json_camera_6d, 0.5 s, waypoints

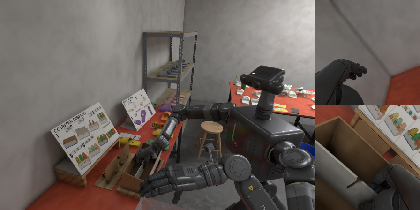R -98 379 1109, -8 91 41, -98 -15 13, 0, tips 15 33 126, 21 47 120, 5 48 120, -10 41 65, -22 39 60. L 7 257 519, -58 77 27, 81 51 30, 96, tips 15 12 123, 21 -106 124, 4 -106 125, -13 -107 122, -28 -104 102. Base. Camera 867, 2 -92 -40
{"right": {"position": [-0.098, 0.379, 1.109], "rotation": [-0.184, 0.393, -0.901, -0.979, -0.152, 0.133], "gripper": 0.000, "thumb": [0.015, 0.033, 0.126], "index": [0.021, 0.047, 0.120], "middle": [0.005, 0.048, 0.120], "ring": [-0.010, 0.041, 0.065], "little": [-0.022, 0.039, 0.060]}, "left": {"position": [0.007, 0.257, 0.519], "rotation": [-0.092, -0.395, 0.914, 0.807, 0.508, 0.301], "gripper": 0.096, "thumb": [0.015, 0.012, 0.123], "index": [0.021, -0.106, 0.124], "middle": [0.004, -0.106, 0.125], "ring": [-0.013, -0.107, 0.122], "little": [-0.028, -0.104, 0.102]}, "base": [0.000, 0.000, 0.000]}

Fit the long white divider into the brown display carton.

{"right": {"position": [-0.088, 0.382, 1.107], "rotation": [-0.197, 0.391, -0.899, -0.977, -0.158, 0.146], "gripper": 0.000, "thumb": [0.014, 0.038, 0.125], "index": [0.020, 0.042, 0.118], "middle": [0.005, 0.049, 0.120], "ring": [-0.010, 0.041, 0.064], "little": [-0.021, 0.039, 0.060]}, "left": {"position": [0.007, 0.257, 0.519], "rotation": [-0.092, -0.395, 0.914, 0.808, 0.507, 0.300], "gripper": 0.096, "thumb": [0.015, 0.012, 0.123], "index": [0.021, -0.106, 0.124], "middle": [0.004, -0.106, 0.125], "ring": [-0.013, -0.107, 0.122], "little": [-0.028, -0.104, 0.102]}, "base": [0.000, 0.000, 0.000]}
